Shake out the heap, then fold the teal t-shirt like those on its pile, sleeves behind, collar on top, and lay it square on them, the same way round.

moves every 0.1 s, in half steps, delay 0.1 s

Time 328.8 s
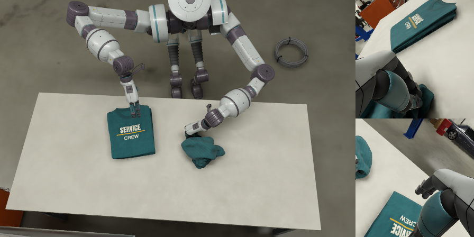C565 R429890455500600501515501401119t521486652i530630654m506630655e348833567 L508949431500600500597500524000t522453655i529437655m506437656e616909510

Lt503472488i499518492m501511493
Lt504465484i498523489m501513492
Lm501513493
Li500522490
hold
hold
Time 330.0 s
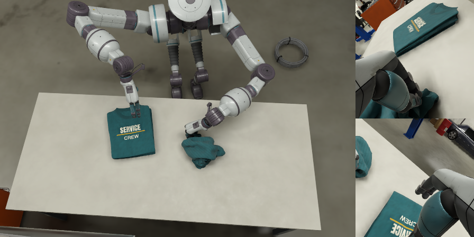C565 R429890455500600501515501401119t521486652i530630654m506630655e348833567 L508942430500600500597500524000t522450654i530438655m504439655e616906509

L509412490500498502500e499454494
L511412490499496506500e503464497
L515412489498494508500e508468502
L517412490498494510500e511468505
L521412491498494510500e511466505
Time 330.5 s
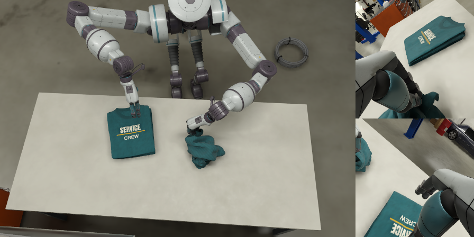C565 R429890455500600501515501401119t521486652i530630654m506630655e348833567 L510921428497600499597503525000t522450654i530438655m504439655e616896508

L523414491498494510500e513472507
L523418489496494509500e514474510
L518436492498494508500e512480509
L514454493499496506500
L507476496
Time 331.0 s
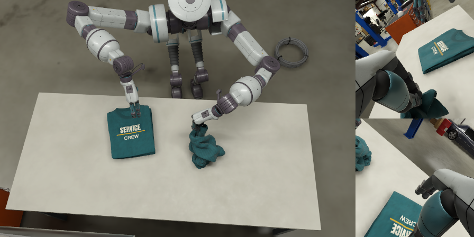C565 R429890455500600501515501401119t521486652i530630654m506630655e348833567 L515898425488599496594512531000t522450654i530438655m504439655e619888509

hold
hold
hold
hold
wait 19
L504476499497496503500
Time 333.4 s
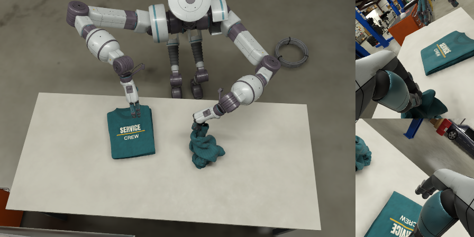C565 R429890455500600501515501401119t521486652i530630654m506630655e348833567 L516895424487599496594514531000t522450654i530438655m504439655e619887509

L509452498496492507500
L513422497494486509500
L514408495493484511500e516460512
L514394495493484513500e514452512
L515396496493484513500e512456511
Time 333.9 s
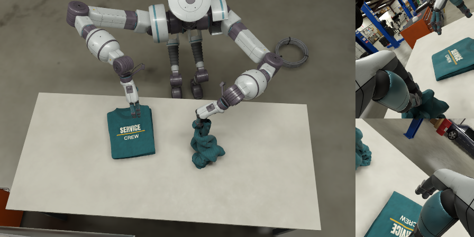C565 R429890455500600501515501401119t521486652i530630654m506630655e348833567 L518881423482598491590520538000t522450654i530438655m504439655e621882511

L514396493491482512500e506460508
L514396493491482512500e509458513
L514396495493482513500
L513396497493482513500
L513398497493482511500
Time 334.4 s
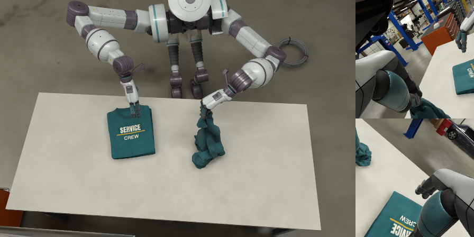C565 R429890455500600501515501401119t521486652i530630654m506630655e348833567 L522852421473594481579534551000t522450654i530438655m504439655e623871514

L511396497491482510500e501452513
L511396497491482512500e498450510
L511396497491484512500e497452512
L511396497491486512500e492454508
L511396497489486512500e493454511
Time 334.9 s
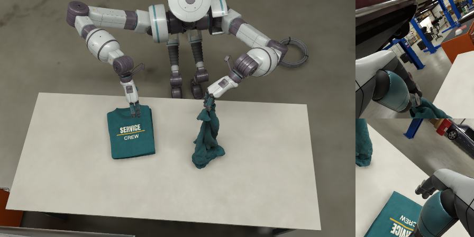C565 R429890455499600501515501401119t521486652i530630654m506630655e348833567 L524828420467590471568543559000t522450654i530438655m504439655e622860516

L509398498487488511500e490456508
L509396498485488511500e488456507
L509398498485490509500e484458506
L508396500485490509500e484456508
L508396500485490511500e484456508
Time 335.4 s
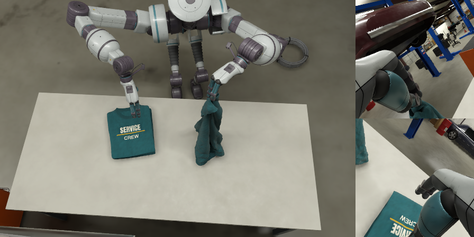C565 R429890455499600501515501401119t521486652i530630654m506630655e348833567 L527799419462582458556557560000t522450654i530438655m504439655e619848518

L508396500485490511500e483458510
L509398498485490511500e479456509
L509398498485490509500e473454508
L509398498485490509500e473454510
L506396499483490510500e473454510
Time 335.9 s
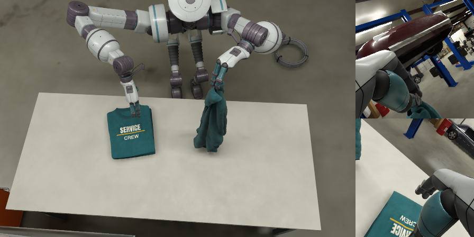C565 R429890455499600501515501401119t521486652i530630654m506630655e348833567 L529775418460574446547567558000t522450654i530438655m504439655e613836520

L506396499483488510500e470454511
L506396499485490511500e464452512
L506396499485490509500
L504396499485490509500
L504398499485488511500
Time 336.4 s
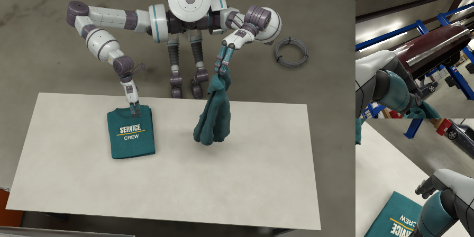C565 R429890455499600501515501401119t521486652i530630654m506630655e348833567 L531745417459562434535578552000t522450654i530438655m504439655e604823523

L504398499485488511500
L504396499483490510500e445446522
L504400501485490509500
L504418501488490507500
L502442500490492506500
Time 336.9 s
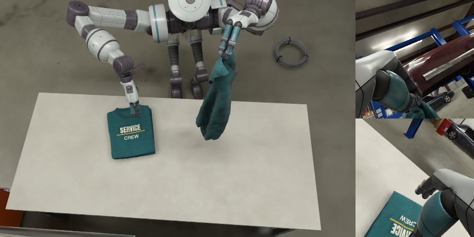C565 R429890455499600501515501401119t521486652i530630654m506630655e348833567 L532719416460551424524586545000t522450654i530438655m504438655e589809527

L500472498
hold
L503500497
hold
hold
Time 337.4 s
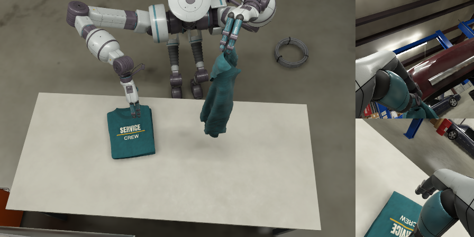C565 R429890455499600501515501401119t521486652i530630654m506630655e348833567 L532713416461547421521588543000t522450654i530438655m504438655e583805529

hold
hold
hold
hold
hold
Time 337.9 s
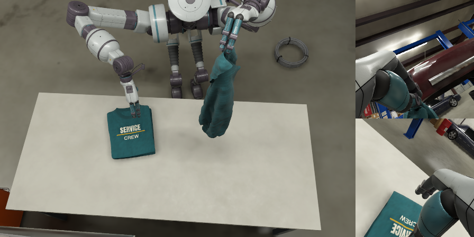C565 R429890455500600501515501401119t521486652i530630654m506630655e348833567 L532713416461547421521588542000t522450654i530438655m504438655e583805529

hold
hold
hold
hold
hold
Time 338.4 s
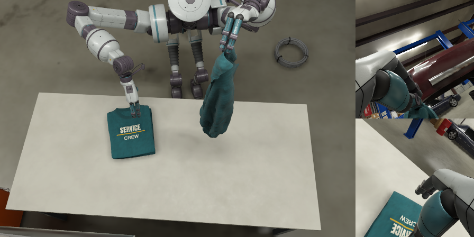C565 R429890455500600501515501401119t521486652i530630654m506630655e348833567 L532713416461547421521588542000t522450654i530438655m504438655e583805529

hold
hold
hold
hold
hold
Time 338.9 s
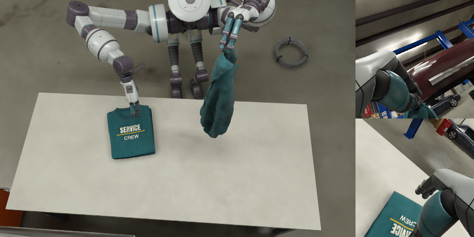C565 R429890455500600501515501401119t521486652i530630654m506630655e348833567 L532713416461547421521588542000t522450654i530438655m504438655e583805529

hold
hold
hold
hold
hold
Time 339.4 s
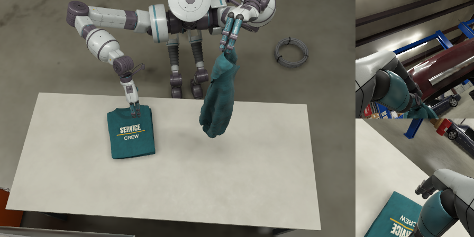C565 R429890455500600501515501401119t521486652i530630654m506630655e348833567 L532713416461547421521588542000t522450654i530438655m504438655e583805529

hold
hold
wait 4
R498500501
R496500501498500500500
R492502500499500498500
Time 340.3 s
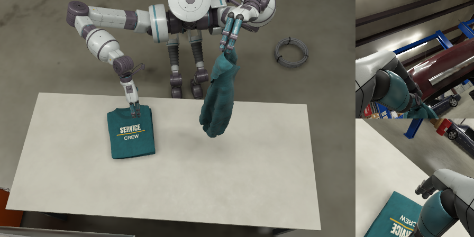C565 R429890455500600501515501401119t521486652i530630654m506630655e348833567 L532713416461547421521588542000t522450654i530438655m504438655e583805529

R489502502499498498500e491512510
R489504502497498497500e491512512
R489502503497498497500e488516514
R487504503497498497500e486520513
R485506503495498495500e486524515
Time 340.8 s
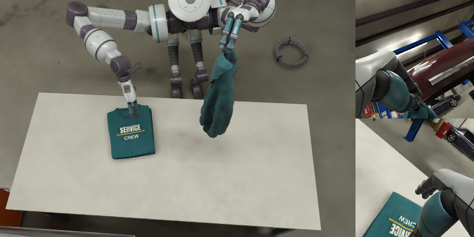C565 R426891456502600498517498401119t521486652i530630654m506630655e345836570 L532713416461547421521588542000t522450654i530438655m504438655e583805529

R487508503495498495500e484528517
R487508503495498495500e484530517
R487508503495496495500e484532517
R489510502493496494500e482538516
R491510502493494494500e480544514
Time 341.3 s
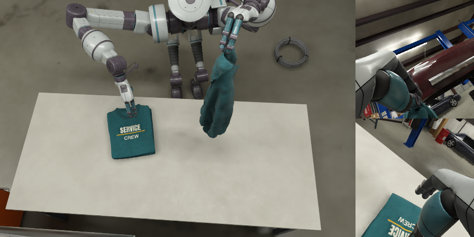C565 R423893456506600494519493402119t521486652i530630654m506630655e341844574 L532713416461547421521588542000t522450654i530438655m504438655e582805529

R495512503492494492500e482544514
R498514501492494492500e483546512
R504516501492492492500e484550508
R506516499492490492500
R513514499490490491500
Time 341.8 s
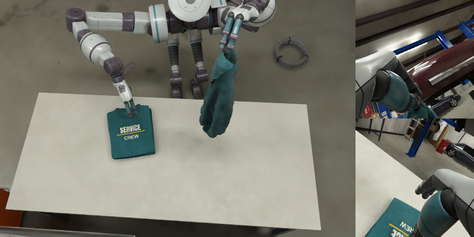C565 R423896456514598487524484404119t521486652i530630654m506630655e337856577 L532713416461547421521588542000t522450654i530438655m504438655e583805529

R519514498490490491500e488556497
R525514500490488491500e489558495
R531516499490486491500e490564489
R538512497488484491500e494562484
R546512497488484491500e497562477
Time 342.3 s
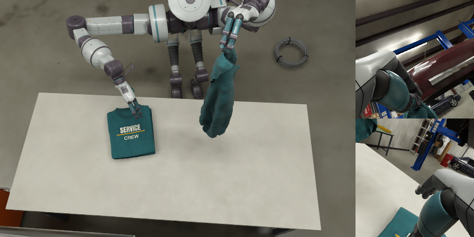C565 R428899455523595481531474409119t521486652i530630654m506630655e334871576 L532713416461547421521588542000t522450654i530438655m504438655e582805529

R552508496487484493500e501556471
R558508498487482493500e501554469
R562504499485482492500e506556466
R566502498483480494500e507552463 Le502500500
R571500497483480496500e511546455
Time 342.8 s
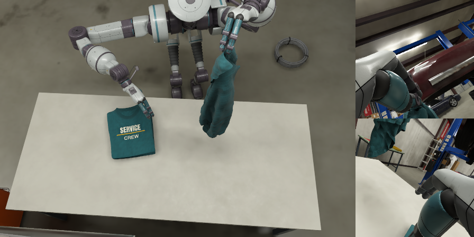C565 R444901454534590473543460419119t521486652i530630654m506630655e334886569 L532713416461547421521588542000t522450654i530438655m504438655e582805529

R579498497480476499500e515544446
R586500494477474503500e519546439
R579500490476478506500e521542439
R573498489475480508500e522532442
R575498489472480512500e528526437
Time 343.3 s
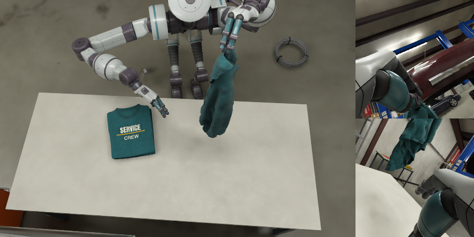C565 R463901452537585464558448438119t521486652i530630654m506630655e338897556 L532713416461547421521588542000t522450654i530438655m504438655e582805529

R573496487470480513500e530520437
R576496486469480517500e533514432
R576496486469480519500e535508432
R576492486467480519500e539502431
R575490489467482519500e538498437
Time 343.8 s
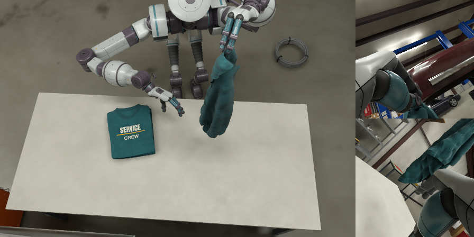C565 R482899448533579448575445464119t521486652i530630654m506630655e346902538 L532713416461547421521588542000t522450654i530438655m504438655e583805529

R576490494466482521500e540492436
R575486496466482521500e542486438
R573488497468482521500e543484441
R570486499469484519500e540478446
R567486502469484519500e539476450
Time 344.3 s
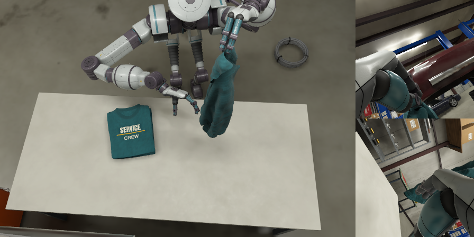C565 R499896445530568433587452490119t521486652i530630654m506630655e357899522 L532713416461547421521588542000t522450654i530438655m504438655e583805529

R565486504469486519500e541474452
R559484504471486518500e539470458 L500498502
R556486506473486516500e538468462
R552486507473488516500e531472466
R550488508473488516500e535474467
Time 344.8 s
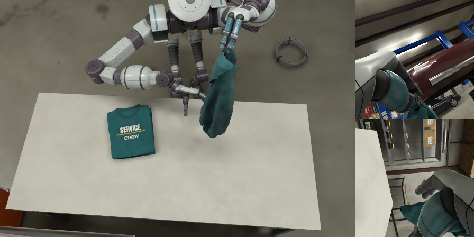C565 R515892445529554421594468513119t521486652i530630654m506630655e366892510 L532713416461547421521588542000t522450654i530438655m504438655e583805529

R543488509476490515500e527472474
R539490508480490514500e528470476
R535490507483492512500e524474479
R531492508483492510500e523476483
R525494506485494509500e518482486
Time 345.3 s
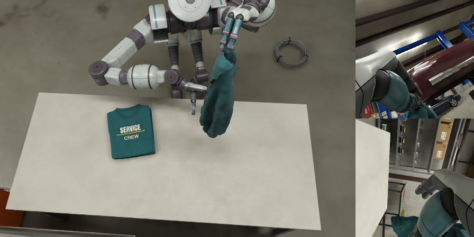C565 R527889447531540413595485527119t521486652i530630654m506630655e374885503 L532713416461547421521588542000t522450654i530438655m504438655e583805529

R521494505488494507500e515482489
R517496504490496506500e513486491
R512494503493498504500e508490494
R510500502495498503500e510494494
hold
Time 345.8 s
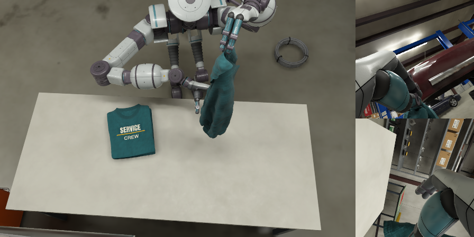C565 R531887448532533411595494531119t521486652i530630654m506630655e378881500 L532713416461547421521588542000t522450654i530438655m504438655e583805529

hold
hold
hold
R500498502
hold
hold
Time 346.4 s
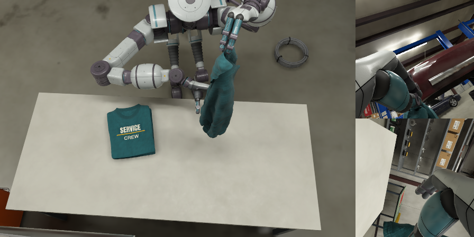C565 R532887448532532411595494532119t521486652i530630654m506630655e378881500 L532713416461547421521588542000t522450654i530438655m504438655e583805529

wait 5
R503506486t500502501i500498501m500498500
R509512471t500505501i500495501m500494500
R514522452t500508501i500492501m500491500
R518526443t500507501m500490500
R518530436t500506500i500496500m500495500
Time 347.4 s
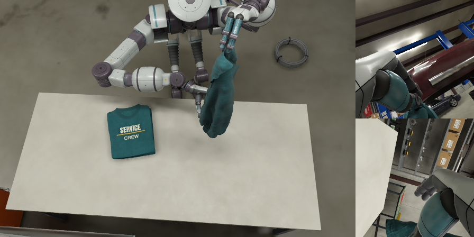C565 R533889443532533411595494532112t522492653i530624655m506625654e380882498 L532713416461547421521588542000t522450654i530438655m504438655e583805529

R520528437t500501500i500501500m500500501
R518528436t500506501i500496501m500499500e525504483
R519528441t500501500i500499500
R514522452i500501500m500501500
R510516467t500508500i500497500m500498500
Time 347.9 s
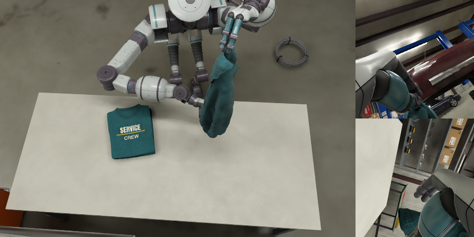C565 R538897425532533411595494532099t522499654i530619655m506619655e387884494 L532713416461547421521588542000t522450654i530438655m504438655e583805529

R504508483t500516501i500491501m500495500
Rt500516501i500489501m500494500
Rt500492499i500503499m500501500
R500498502t500488499i500505499m500501500
Rt500487499i500506499m500503500
